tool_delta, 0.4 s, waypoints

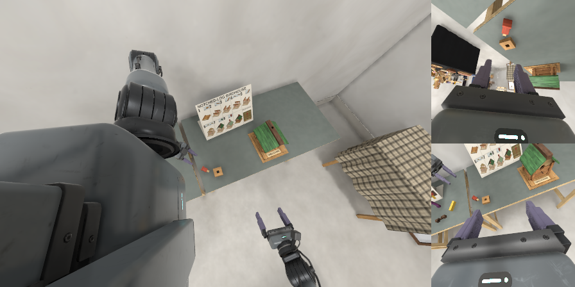R 237 709 -58, -17 58 80, 98 5 17, 94. L -141 846 233, 60 75 -27, 42 0 91, 49. Base. Camera 1042, 0 93 37, 100 0 0

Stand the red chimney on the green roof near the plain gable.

R500500500 L566499590500500500504 B500500500
